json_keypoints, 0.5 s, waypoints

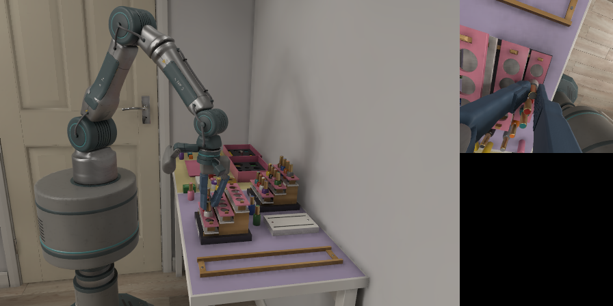R 247 -434 872, -4 2 -100, -92 38 4, 13. Base. Camera -228 -1253 1305, 54 80 -28, 83 -55 3
{"arm": {"points": [251.5, -435.7, 992.4, 261.7, -439.9, 871.8, 231.6, -427.6, 873.2]}, "base": [0.0, 0.0, 0.000]}

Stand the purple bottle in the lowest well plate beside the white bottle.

{"arm": {"points": [251.4, -435.2, 996.3, 268.4, -442.7, 875.4, 224.4, -425.0, 877.4]}, "base": [0.3, 0.8, 0.000]}
